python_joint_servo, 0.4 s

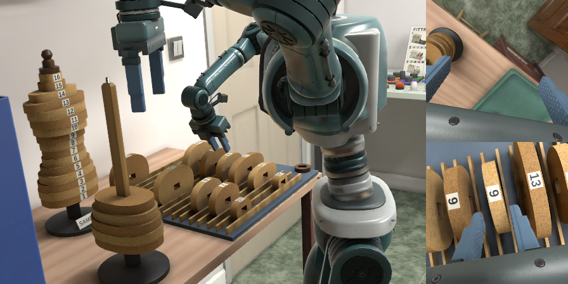R joints 94 63 -121 117 75 -95 -8, 325 -379 137, -23 -45 -86, -90 44 1, 33. L joints -2 120 32 114 -50 101 -143, 316 327 469, 0 0 -100, 0 100 0, 110. Torso joints 488. Base. Camera 64 1143 654, 18 -94 -31, -98 -16 -8
right.servo_j([1.649, 1.108, -2.109, 2.048, 1.313, -1.666, -0.134])
right.gripper.move(0.033)
left.servo_j([-0.037, 2.103, 0.556, 1.985, -0.869, 1.754, -2.495])
left.gripper.move(0.110)
torso.move(0.488)
base.move(0.000, 0.000, 0.000)

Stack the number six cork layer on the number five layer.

right.servo_j([1.641, 1.105, -2.111, 2.041, 1.313, -1.662, -0.134])
